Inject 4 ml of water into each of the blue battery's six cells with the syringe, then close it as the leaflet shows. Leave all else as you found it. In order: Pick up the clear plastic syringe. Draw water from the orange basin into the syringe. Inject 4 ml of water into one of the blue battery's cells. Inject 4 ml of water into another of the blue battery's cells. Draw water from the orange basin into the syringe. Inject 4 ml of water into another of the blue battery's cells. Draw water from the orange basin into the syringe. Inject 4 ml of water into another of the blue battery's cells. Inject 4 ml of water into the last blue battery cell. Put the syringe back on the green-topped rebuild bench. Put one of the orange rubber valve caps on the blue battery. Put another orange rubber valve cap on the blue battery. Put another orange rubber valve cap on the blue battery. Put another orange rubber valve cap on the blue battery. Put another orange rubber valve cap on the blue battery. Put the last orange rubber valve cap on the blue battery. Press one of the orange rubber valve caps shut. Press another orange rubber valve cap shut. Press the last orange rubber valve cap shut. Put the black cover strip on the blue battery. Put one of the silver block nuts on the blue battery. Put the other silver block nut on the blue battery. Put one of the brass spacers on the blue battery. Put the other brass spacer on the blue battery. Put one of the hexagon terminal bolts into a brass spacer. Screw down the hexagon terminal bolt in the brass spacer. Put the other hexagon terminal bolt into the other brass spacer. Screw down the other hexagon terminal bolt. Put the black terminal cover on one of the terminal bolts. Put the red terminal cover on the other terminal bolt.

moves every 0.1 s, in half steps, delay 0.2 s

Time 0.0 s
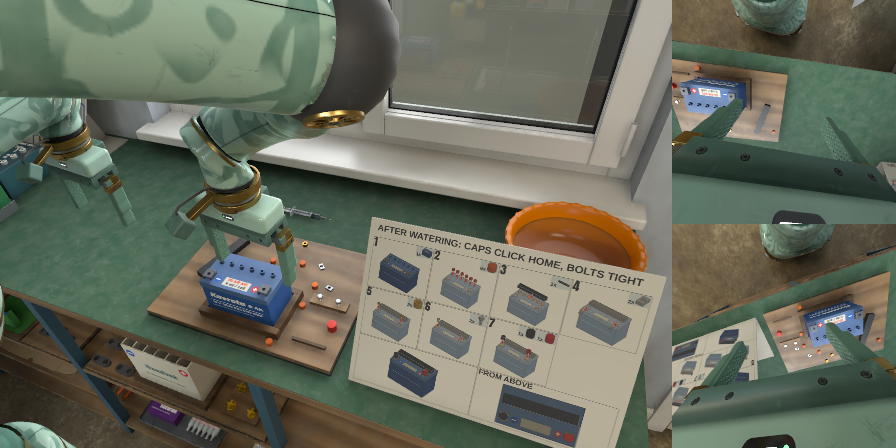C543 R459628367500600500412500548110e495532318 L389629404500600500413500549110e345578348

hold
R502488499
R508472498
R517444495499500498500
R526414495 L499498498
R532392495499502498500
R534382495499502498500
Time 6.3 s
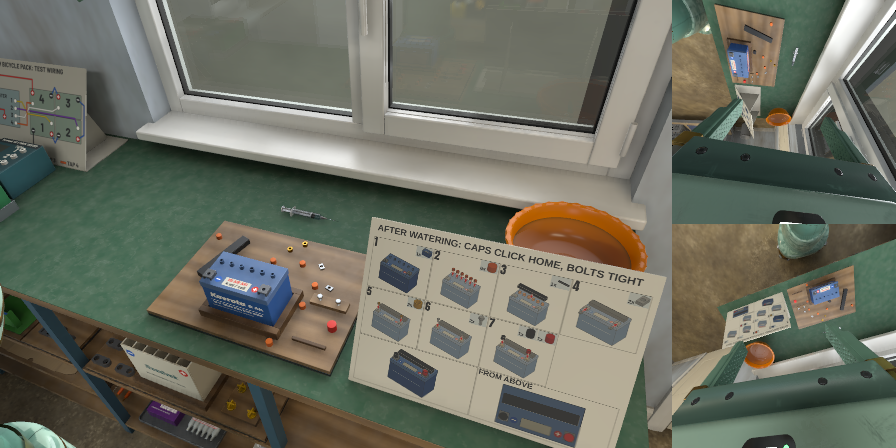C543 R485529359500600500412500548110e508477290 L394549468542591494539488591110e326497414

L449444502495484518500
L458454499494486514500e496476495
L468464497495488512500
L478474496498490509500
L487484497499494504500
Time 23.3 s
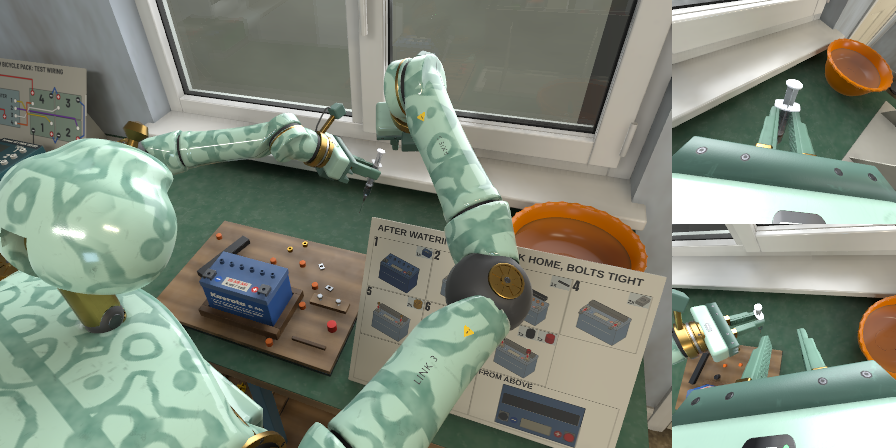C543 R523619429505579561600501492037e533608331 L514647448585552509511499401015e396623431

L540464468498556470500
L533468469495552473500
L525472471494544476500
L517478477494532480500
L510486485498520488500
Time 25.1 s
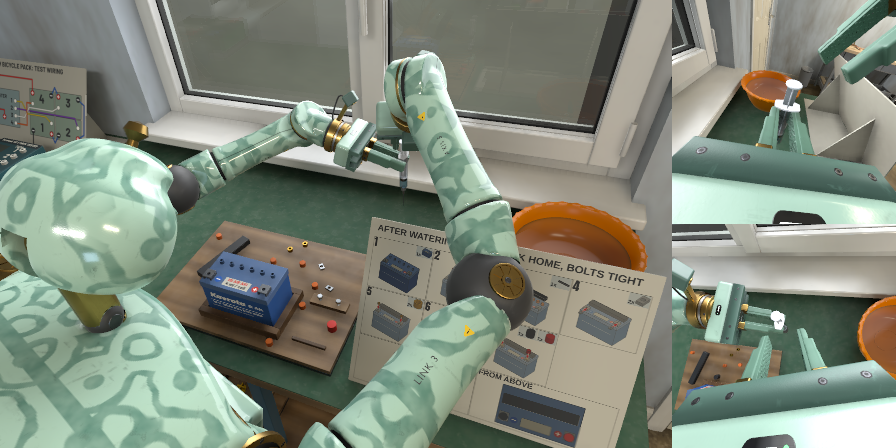C543 R523619429505579561600500492037e534608331 L525638438588525460459500409015e414633425

L503500496 B509477493
B511471492
B513465490
B514461488
B515459487
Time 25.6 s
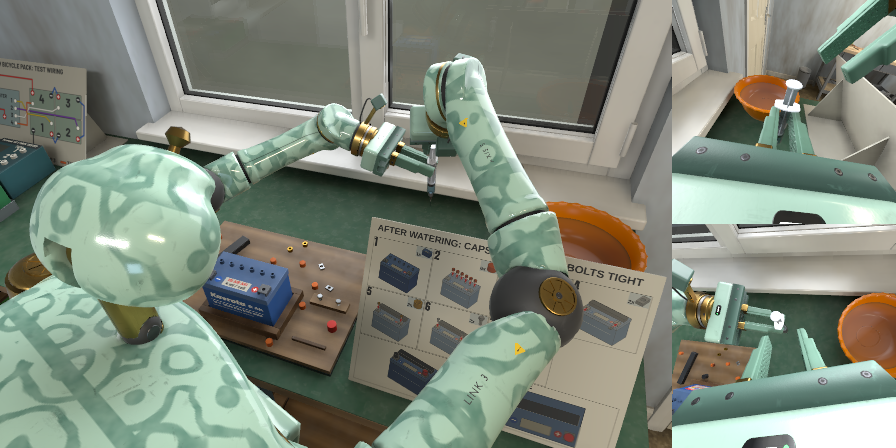C543 R541619421507579561599500489037e548608322 L542638430587525458456500410015e431633420

B516457487
B516457488
B515459488
B513463489
B512467490
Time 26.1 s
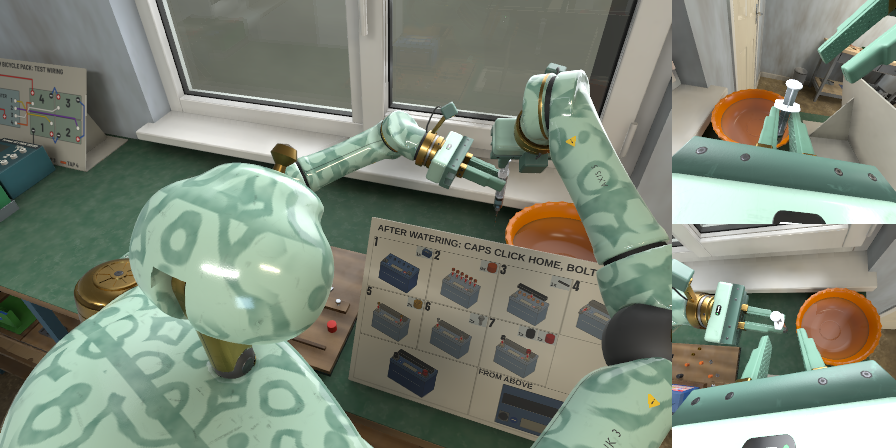C543 R570619406509579561599500484037e573608307 L572638415585526454452500412015e460633411

B510473492
B508480494
B505487496
hold
hold
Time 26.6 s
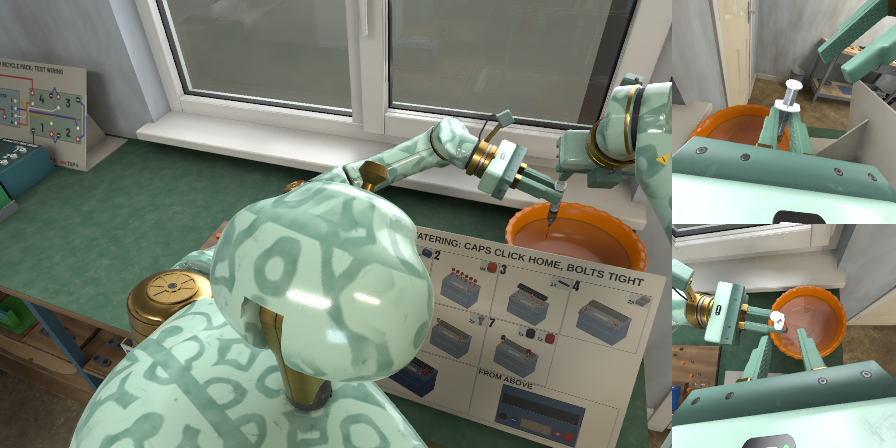C543 R586619397511579561598501481037e586608298 L589638406584526451450500414015e476633405

hold
hold
hold
hold
hold
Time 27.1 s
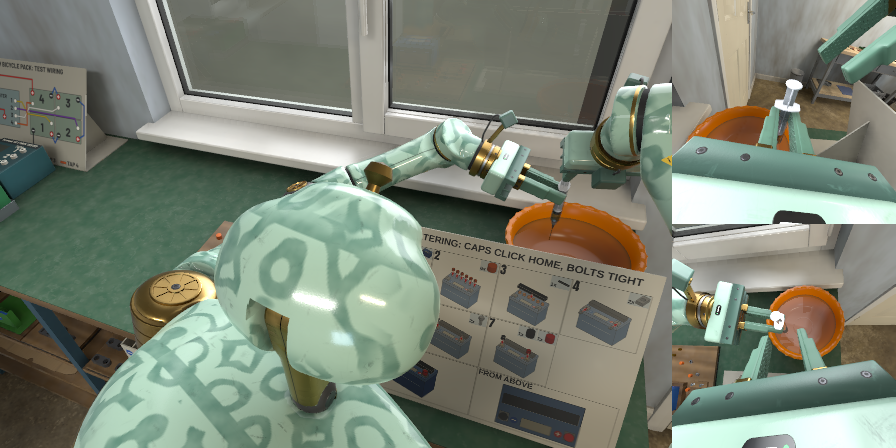C543 R586619396511579561598500481037e586608298 L589638406584526451450500414015e477633405

R498506501 L499506498
R498516504 L499516498
R498532508 L500532500
R498544511 L500544500
R497550514 L502552499
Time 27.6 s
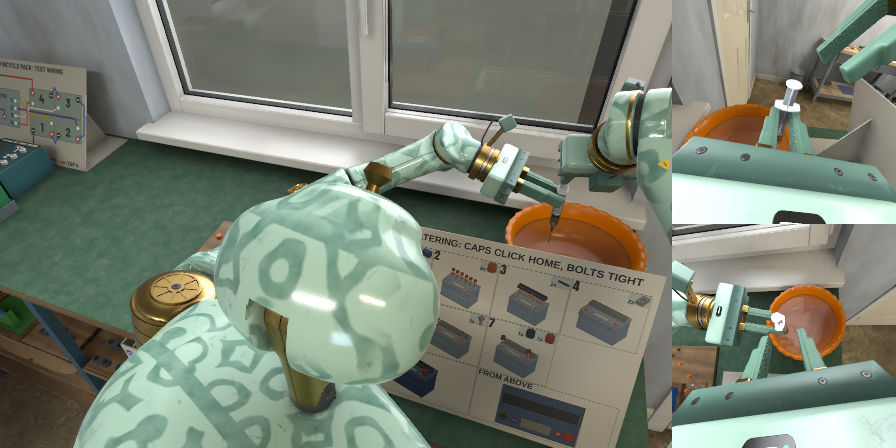C543 R586622398511579561598500481037e586610299 L589642406584526451450500414015e477635404

R496552515 L502554499
R496552515 L499552498
R497548514 L499546498
R499534510 L500534500
R499520506 L500522500
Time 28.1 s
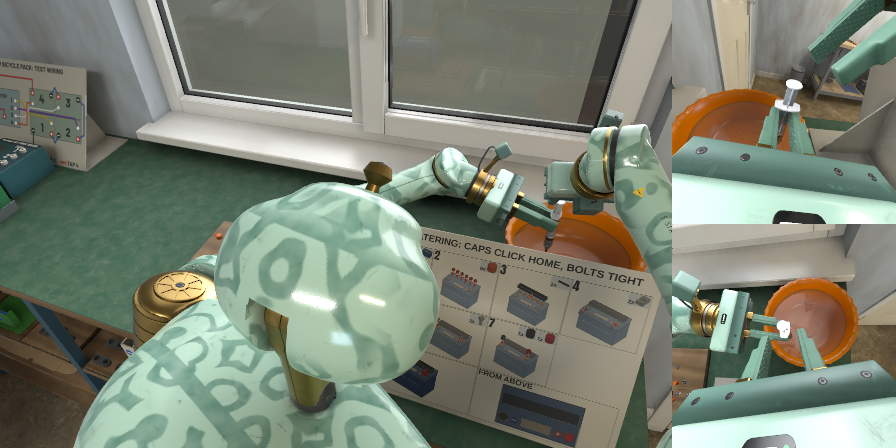C543 R585637402511579560598500481037e585618300 L589656406584526451450500414015e477642402

R498510501 L499508498
hold
hold
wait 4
R500502507
R502508518499500498500
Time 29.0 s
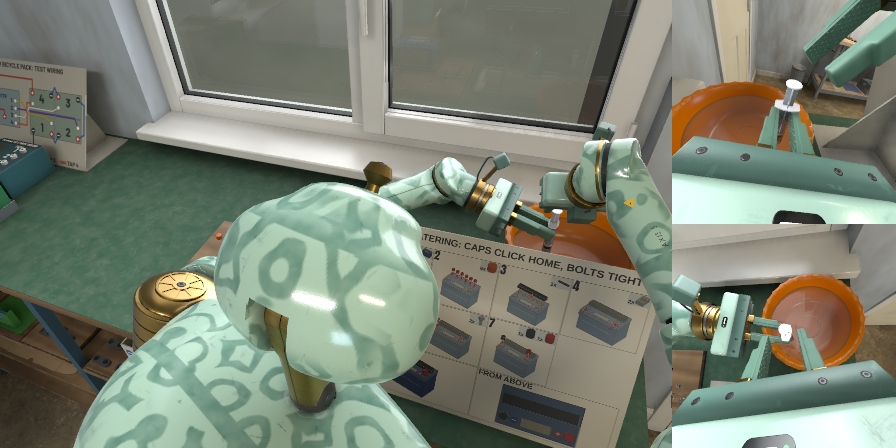C543 R585640403511579561598500481037e585620301 L589659406584526451450500414015e478643401

R503514527
R505518528
R502518518502502499500
R501514504
hold
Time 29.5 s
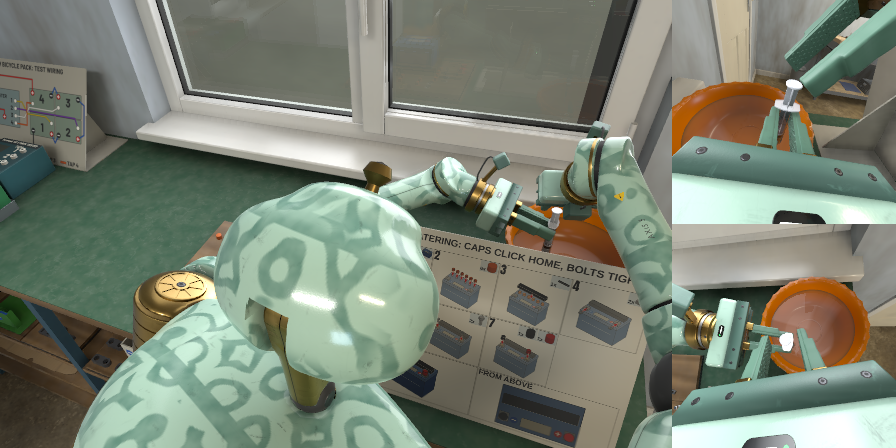C543 R587644409512579560598500481037e580621306 L589659406584526451450500414015e478643401

hold
hold
R500500500500500500463
hold
R497498499
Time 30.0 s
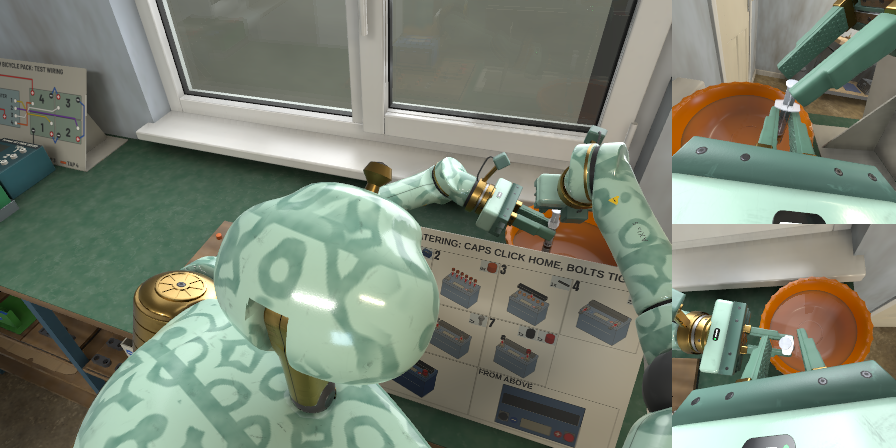C543 R587645409512579560598500480033e580622306 L589659406584526451450500414015e478643401

hold
hold
R499502498
R499504498
R499508498
R499512498
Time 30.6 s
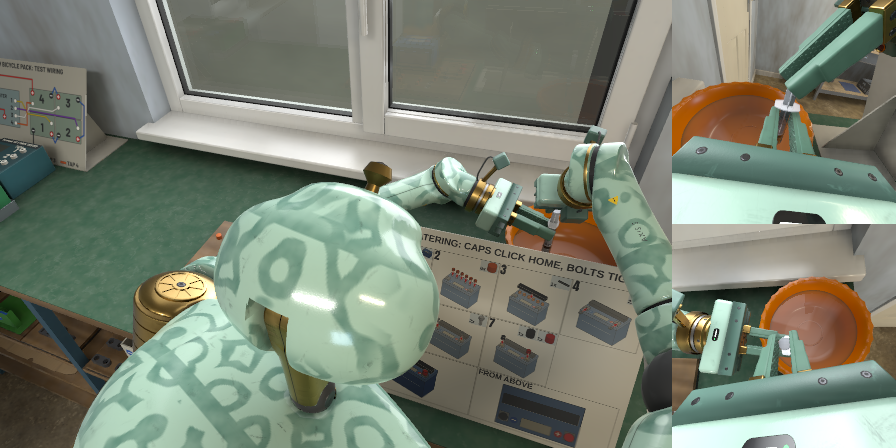C543 R587645409512579561598500480016e580622306 L589659406583526451450500414015e478643401

R497514499
R497512499
R499508498
R499506498
R499500498
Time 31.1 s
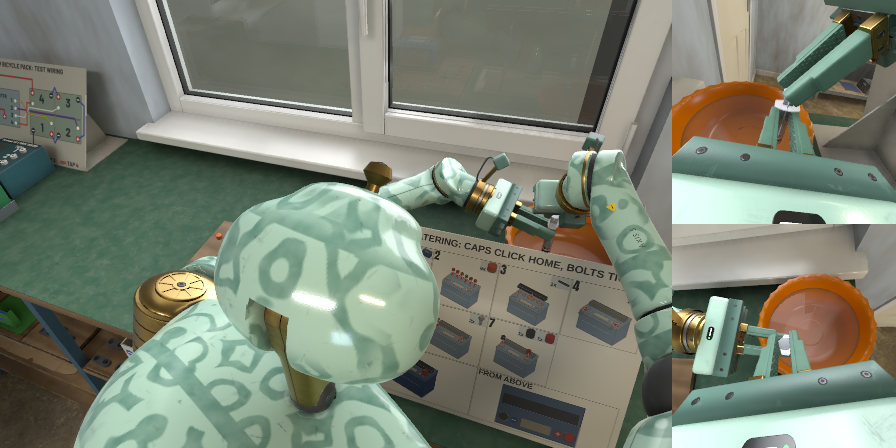C543 R587648409513579561598500480016e581624305 L589659406583526451450500414015e478643401

R497492499
R497488499
R497484499
R499484498
R499482498
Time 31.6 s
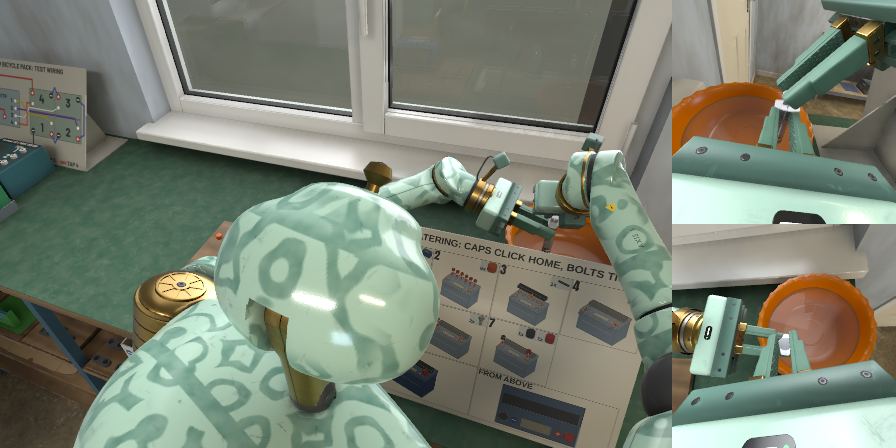C543 R587648409513579560598499480016e580623306 L589659406584525451450500414015e478643401

R499482498
R497484499
R497486499
R499484498
R499484498
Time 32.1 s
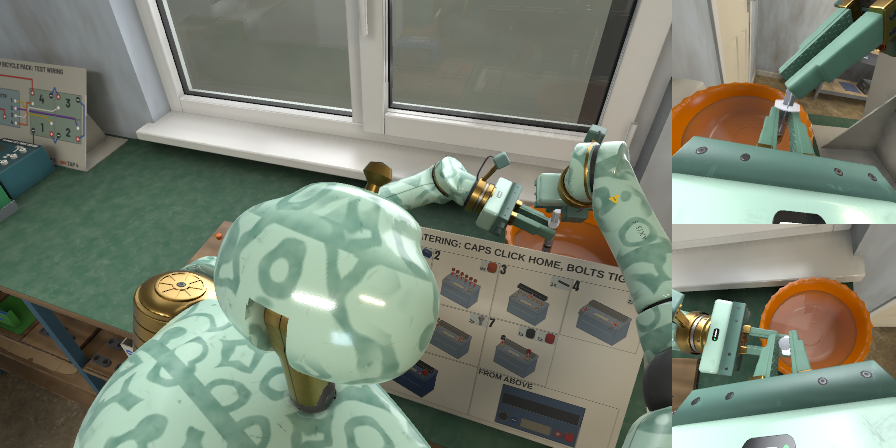C543 R587644409513579560598499480016e580620306 L589659406584525451450500414015e478643401

R499484498
R499484498
R499484498
R499484498
R499484498
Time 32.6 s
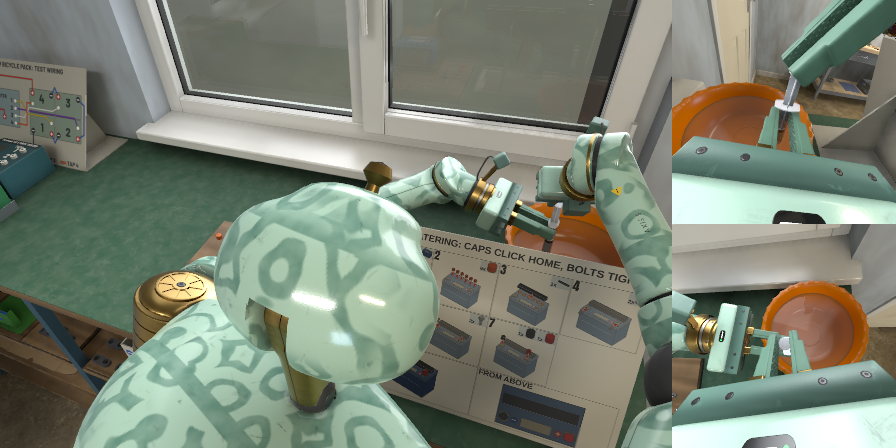C543 R587641409512579560598499480016e580618306 L589659406584525451450500414015e478643401

R499484498
R499484498
R499488498
R499490498
hold
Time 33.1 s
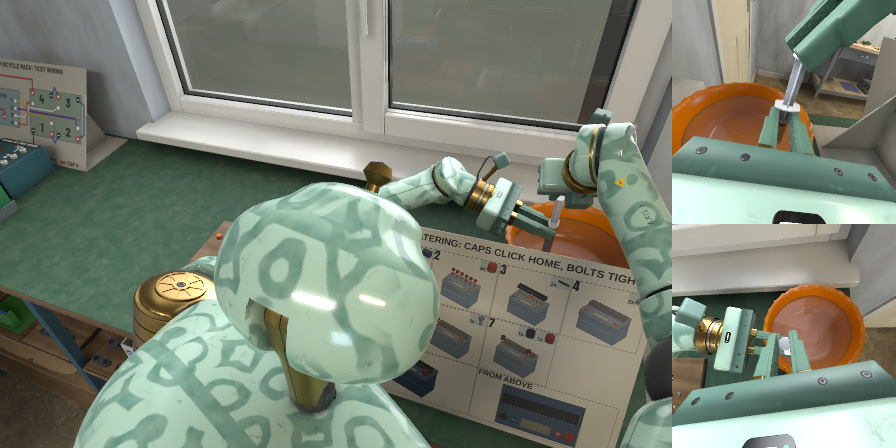C543 R587637409512579560598499480016e579616307 L589659406584525451450500414015e478643401

hold
hold
R500500500500500500520
hold
R499498498
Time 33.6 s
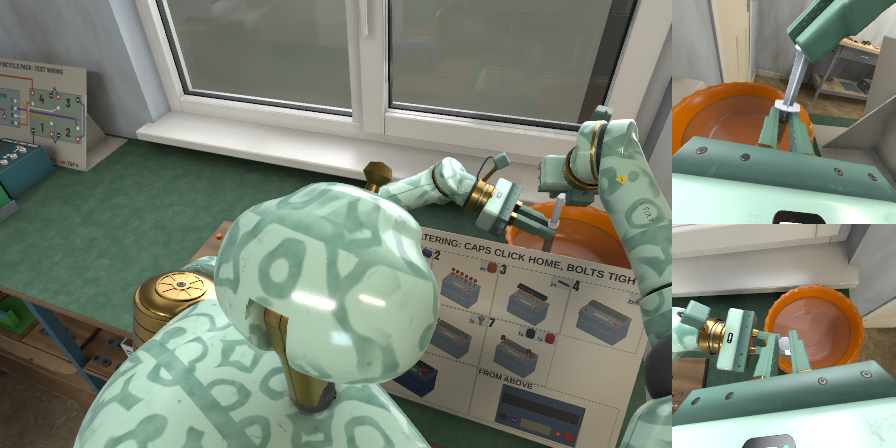C543 R587637409512579560598500481016e579616307 L589659406584526451450500414015e478643401

hold
hold
R499490498 L500490500
R499478496 L500480500
R496458491 L499466498
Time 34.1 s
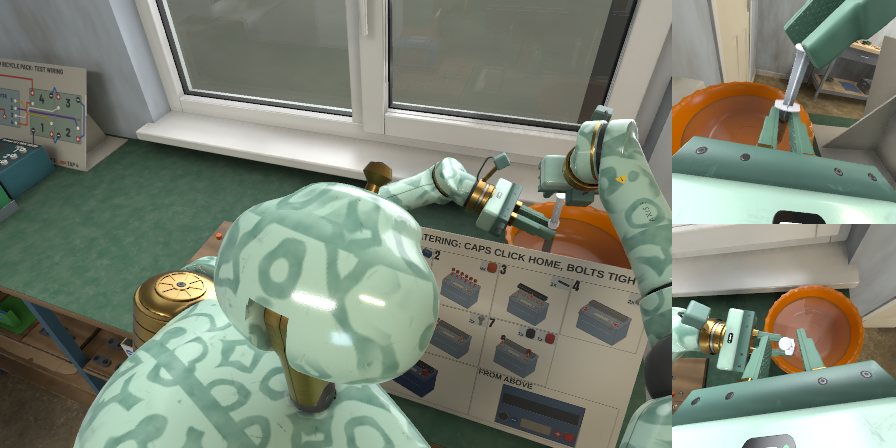C543 R587636409512579560598500480036e579615307 L589658406584526451450500414015e478643401

R497444488 L498454497
R496434486 L499446498
R496430486e491464501 L497442499
R497432488 L499442498
R497440488 L499448498
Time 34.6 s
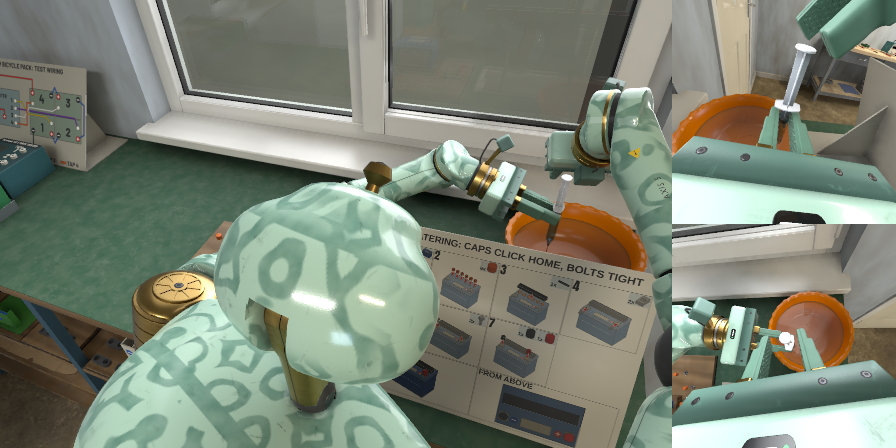C543 R586621406512579560598500480036e579607306 L589646406584526451450500414015e477637403

R496454491 L499464498
R497472495 L499476498
R498486497 L499488498
hold
hold
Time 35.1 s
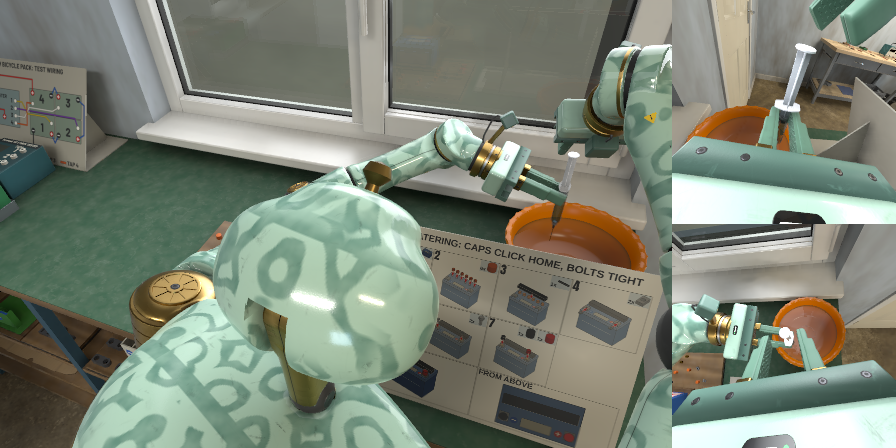C543 R585611404512579560598500481036e577600306 L589638406584526451450500414015e477633404

hold
B498502504
B493508516
L496496501 B486517531
B479524546
B474530557
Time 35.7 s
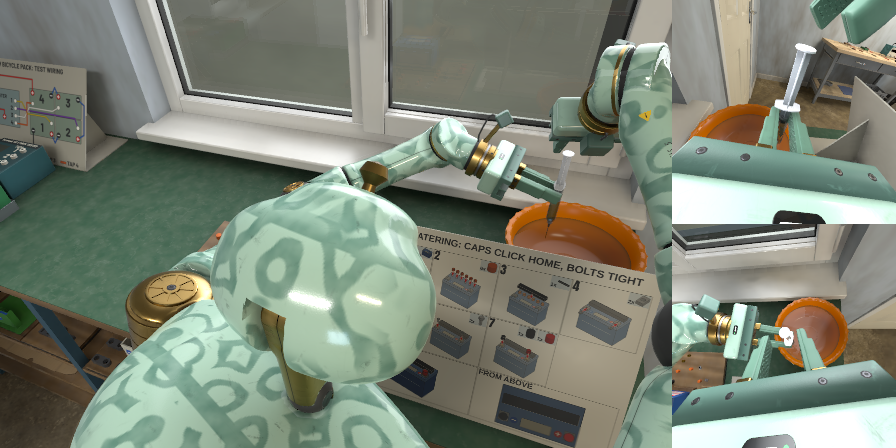C543 R575611410509579561599500486036e570600312 L578638412586526456454500411015e466633405

B471533564
B469534566
B470533564
B474530557
B480524545
